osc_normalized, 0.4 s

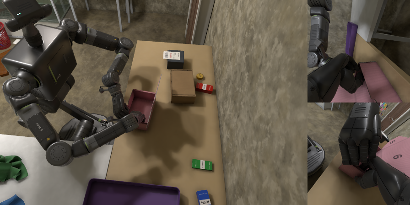R 481 -85 39, 1 0 -100, -7 100 0, 4, tips 15 39 123, 21 58 124, 5 58 125, -12 58 120, -28 57 110. L 439 -64 73, 65 -1 -76, -2 100 -3, 0, tips 18 -37 107, 19 -57 107, 6 -44 74, -10 -40 66, -22 -39 60. Base. Camera 715 -625 1053, -14 57 -81, 97 25 1

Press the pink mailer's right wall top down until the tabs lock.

[0.006, -0.002, -0.004, 0.000, 0.000, 0.000, 0.93, -0.012, -0.161, 0.069, 0.005, 0.096, 0.038, -0.001, 0.049, 0.018, -0.002, 0.023, 0.006, -0.003, 0.017, 0.003, -0.004, 0.033, 0.165, 0.000, 0.031, -0.001, 0.62, -0.006, 0.070, 0.003, -0.015, -0.098, -0.006, 0.000, 0.000, 0.000, 0.000, 0.000, 0.000, 0.000, 0.000, 0.000, 0.000, 0.000, 0.000]
